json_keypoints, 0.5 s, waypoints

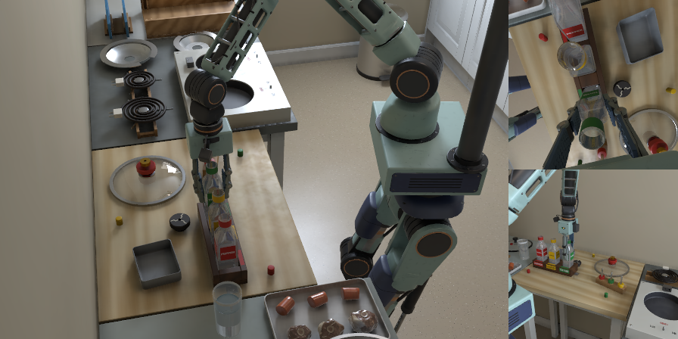R 491 127 966, -1 1 -100, 97 24 -1, 45. Base. Camera 378 1264 1972, 1 -77 -64, -100 -1 0
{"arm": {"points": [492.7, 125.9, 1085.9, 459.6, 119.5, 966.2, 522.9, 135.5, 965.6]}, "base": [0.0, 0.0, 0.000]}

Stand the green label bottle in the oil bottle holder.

{"arm": {"points": [492.4, 125.2, 1074.6, 464.1, 119.7, 954.9, 518.0, 133.3, 954.4]}}
